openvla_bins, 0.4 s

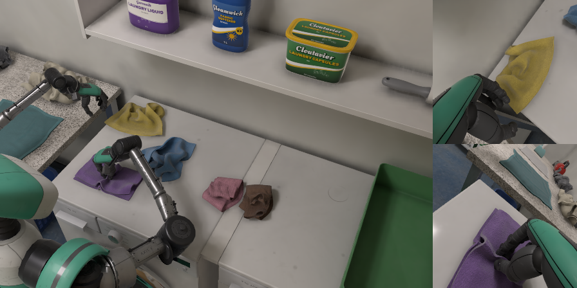R -381 108 1547, -3 67 74, -91 -33 26, 4, tips 16 32 125, 22 51 126, 7 51 126, -13 47 122, -27 49 109. L -451 -127 1670, 0 69 73, -78 46 -43, 34, tips 15 -22 124, 21 -71 126, 4 -72 125, -13 -72 122, -28 -74 109. Base. Camera 2066, 0 -69 -72

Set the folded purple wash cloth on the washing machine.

128 123 123 127 129 125 0 128 128 128 128 128 128 128 128 128 128 128 128 128 128 128 128 128 128 128 128 128 91 128 128 128 128 128 128 128 128 128 128 128 128 128 128 128 128 128 128
